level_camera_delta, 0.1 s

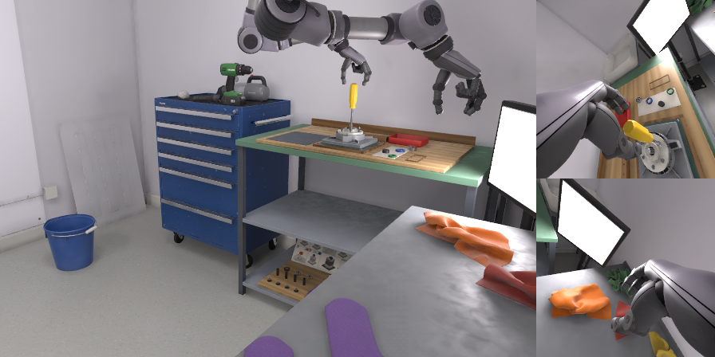R 444 123 1011, 0 100 0, 100 0 -2, 53, tips 15 13 124, 24 81 125, 5 81 126, -11 40 66, -27 38 59. L 346 108 1734, 4 98 21, -98 0 20, 63, tips 15 -8 124, 24 -85 126, 5 -86 126, -11 -40 66, -27 -38 59. Base. Camera 1243, 0 29 96, 100 -1 0

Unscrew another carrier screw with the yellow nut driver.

R500500500500500500501t501499500i500500500m500500500r500500500l500500500 L501513502500500500501t500500500i500499500m500500500r500500499l500500499 B500500500
